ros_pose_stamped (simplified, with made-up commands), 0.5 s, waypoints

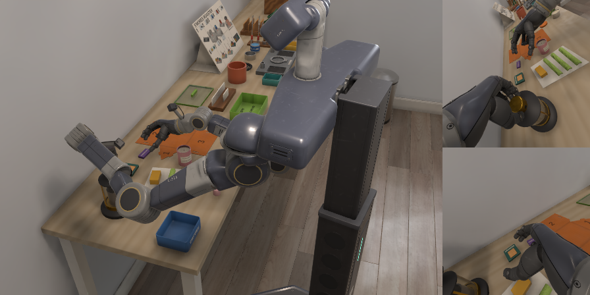R 639 -44 954, 44 65 -61, 83 -56 0, 72, tips 15 3 124, 24 90 125, 7 91 126, -10 40 66, -22 39 59. L 632 163 971, -1 1 -100, -45 90 1, 31, tips 12 -24 124, 23 -70 126, 4 -70 125, -12 -63 122, -28 -65 110. Base. Camera -313 935 1882, 44 -68 -59, -85 -52 -4
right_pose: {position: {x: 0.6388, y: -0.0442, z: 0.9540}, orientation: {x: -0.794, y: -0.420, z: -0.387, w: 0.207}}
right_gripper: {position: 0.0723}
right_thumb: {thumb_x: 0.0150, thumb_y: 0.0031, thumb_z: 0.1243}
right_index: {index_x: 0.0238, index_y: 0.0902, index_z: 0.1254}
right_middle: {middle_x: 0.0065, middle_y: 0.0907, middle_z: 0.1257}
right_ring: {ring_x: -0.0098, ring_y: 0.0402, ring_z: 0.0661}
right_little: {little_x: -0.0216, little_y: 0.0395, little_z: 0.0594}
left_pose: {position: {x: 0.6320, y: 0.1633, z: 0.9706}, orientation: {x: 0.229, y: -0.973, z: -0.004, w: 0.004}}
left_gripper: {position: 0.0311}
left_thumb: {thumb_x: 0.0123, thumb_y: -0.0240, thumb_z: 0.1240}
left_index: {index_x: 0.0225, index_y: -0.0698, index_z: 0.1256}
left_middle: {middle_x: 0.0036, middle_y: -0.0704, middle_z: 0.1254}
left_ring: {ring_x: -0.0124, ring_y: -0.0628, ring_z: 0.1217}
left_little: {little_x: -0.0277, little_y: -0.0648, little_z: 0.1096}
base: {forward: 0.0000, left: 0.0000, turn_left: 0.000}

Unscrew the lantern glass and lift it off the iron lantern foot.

right_pose: {position: {x: 0.6393, y: -0.0446, z: 0.9536}, orientation: {x: -0.795, y: -0.419, z: -0.387, w: 0.207}}
right_gripper: {position: 0.0727}
right_thumb: {thumb_x: 0.0149, thumb_y: 0.0034, thumb_z: 0.1243}
right_index: {index_x: 0.0238, index_y: 0.0900, index_z: 0.1254}
right_ring: {ring_x: -0.0099, ring_y: 0.0402, ring_z: 0.0656}
right_little: {little_x: -0.0209, little_y: 0.0395, little_z: 0.0579}
left_pose: {position: {x: 0.6329, y: 0.1628, z: 0.9700}, orientation: {x: 0.676, y: -0.737, z: -0.005, w: 0.002}}
left_gripper: {position: 0.0158}
left_thumb: {thumb_x: 0.0177, thumb_y: -0.0425, thumb_z: 0.1186}
left_index: {index_x: 0.0207, index_y: -0.0581, index_z: 0.1226}
left_middle: {middle_x: 0.0040, middle_y: -0.0641, middle_z: 0.1234}
left_ring: {ring_x: -0.0124, ring_y: -0.0627, ring_z: 0.1217}
left_little: {little_x: -0.0276, little_y: -0.0647, little_z: 0.1096}
base: {forward: 0.0001, left: -0.0002, turn_left: 0.000}
